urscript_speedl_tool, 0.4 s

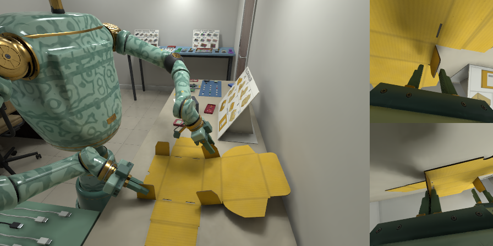R -135 519 441, 86 50 -12, 14 0 99, 2. L 105 490 635, 52 85 3, 11 -10 99, 40. Base. Camera 1416, 0 51 86, 100 1 0

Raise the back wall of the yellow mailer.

speedl(in_tool([-0.015, -0.001, 0.008, 0.01, 0.26, 0.00]), a=5) # right
rq_move(255) # right
speedl(in_tool([0.056, 0.009, -0.042, 0.09, 0.03, -0.01]), a=5) # left
rq_move(108) # left
set_base([0.000, 0.000, 0.000])
